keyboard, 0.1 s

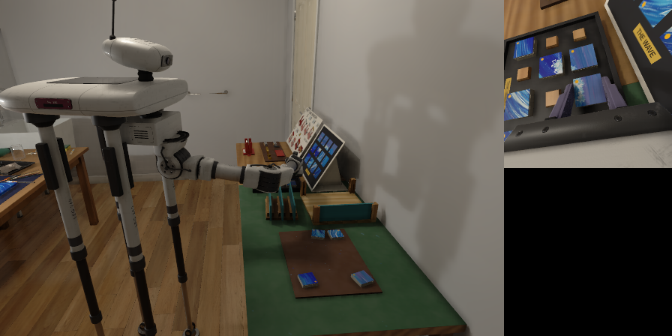R 194 690 1548, -1 67 74, 100 0 1, 49. Base. Camera 725, -1 38 93, 100 2 0

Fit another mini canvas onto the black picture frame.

> z10
